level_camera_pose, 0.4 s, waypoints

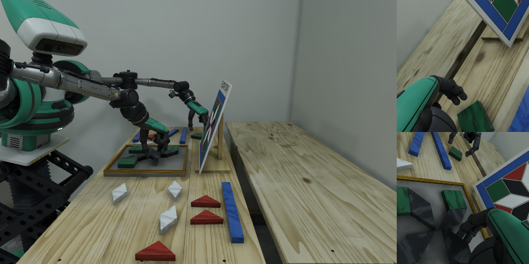R -150 301 811, -1 100 0, 71 0 71, 33, tips 16 24 124, 24 72 125, 7 72 125, -10 43 56, -22 42 51. L 1 314 1153, 0 100 0, -86 0 51, 63, tips 15 -8 125, 24 -86 125, 6 -86 126, -10 -40 66, -21 -39 59. Base. Camera 1155, 0 27 96, 100 0 0
R462575453499600500571500571033t500500500i500500500m500500500r500500500l500500500 L500579538500600500414500551063t500500500i500500500m500500500r500500500l500500500 B500500500

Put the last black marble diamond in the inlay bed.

R462577453499600500571500571018t501513497i499493499m500494498l501499501 L500584538500600500414500551063r500501499
